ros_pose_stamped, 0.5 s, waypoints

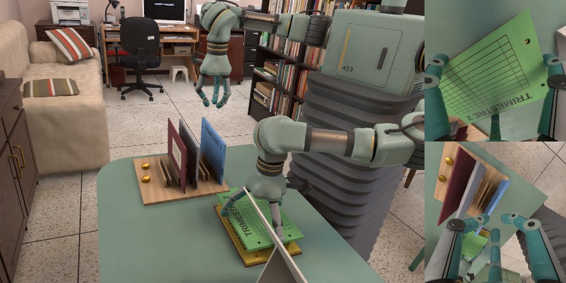R 472 -254 236, 0 0 -100, -95 31 0, 25, tips 0 -21 147, 18 10 147, -17 11 147. L 568 74 50, -1 -1 -100, 33 95 -1, 142, tips 0 90 141, 78 -46 141, -78 -45 141. Base. Camera 1059 447 567, -57 -68 -46, -78 62 7
right_pose: {position: {x: 0.4720, y: -0.2539, z: 0.2360}, orientation: {x: 0.586, y: -0.810, z: -0.002, w: 0.001}}
right_gripper: {position: 0.0251}
right_thumb: {thumb_x: 0.0000, thumb_y: -0.0208, thumb_z: 0.1469}
right_index: {index_x: 0.0178, index_y: 0.0102, index_z: 0.1468}
right_middle: {middle_x: -0.0174, middle_y: 0.0106, middle_z: 0.1466}
left_pose: {position: {x: 0.5679, y: 0.0736, z: 0.0495}, orientation: {x: -0.166, y: -0.986, z: 0.004, w: 0.003}}
left_gripper: {position: 0.1421}
left_thumb: {thumb_x: 0.0000, thumb_y: 0.0897, thumb_z: 0.1414}
left_index: {index_x: 0.0781, index_y: -0.0456, index_z: 0.1410}
left_middle: {middle_x: -0.0782, middle_y: -0.0450, middle_z: 0.1411}
base: {forward: 0.0000, left: 0.0000, turn_left: 0.000}

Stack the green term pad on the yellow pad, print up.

right_pose: {position: {x: 0.4721, y: -0.2539, z: 0.2360}, orientation: {x: 0.586, y: -0.810, z: -0.002, w: 0.001}}
right_gripper: {position: 0.0247}
right_thumb: {thumb_x: 0.0000, thumb_y: -0.0204, thumb_z: 0.1465}
right_index: {index_x: 0.0178, index_y: 0.0100, index_z: 0.1468}
right_middle: {middle_x: -0.0179, middle_y: 0.0104, middle_z: 0.1462}
left_pose: {position: {x: 0.5684, y: 0.0750, z: 0.0397}, orientation: {x: -0.166, y: -0.986, z: 0.004, w: 0.003}}
left_thumb: {thumb_x: -0.0020, thumb_y: 0.0827, thumb_z: 0.1444}
left_index: {index_x: 0.0624, index_y: -0.0384, index_z: 0.1478}
left_middle: {middle_x: -0.0660, middle_y: -0.0402, middle_z: 0.1464}
